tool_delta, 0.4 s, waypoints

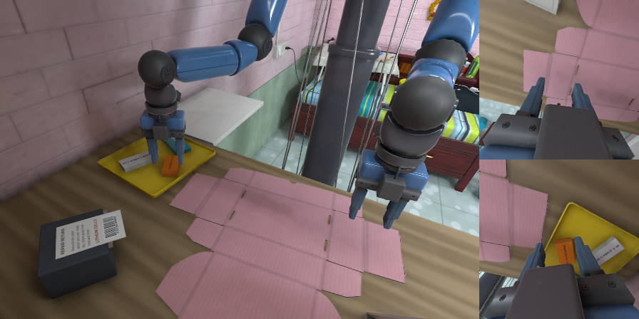R -164 409 568, -1 100 0, -100 -1 -5, 54. L 262 368 353, 1 100 0, -94 1 35, 50. Base. Camera 1300, 3 58 81, 100 -5 0

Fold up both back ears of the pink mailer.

R545483502500500465446 L550466543501501501451 B500500500
